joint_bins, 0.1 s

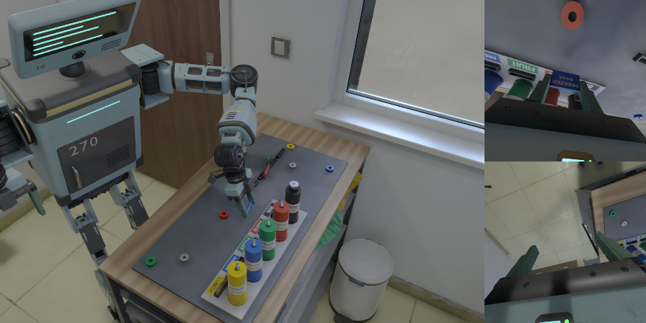R joints 125 68 -80 117 -72 108 -137, 375 -333 359, 9 1 -100, -17 99 -1, 110. L joints 103 48 -107 107 64 -71 87, 508 271 78, 30 12 -95, -38 93 0, 53. Torso joints 490. Base. Camera 1141 -373 1025, -55 54 -64, 70 72 0

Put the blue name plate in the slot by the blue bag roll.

128 128 128 128 128 128 128 255 127 115 130 116 131 128 125 115 128 128 128 128
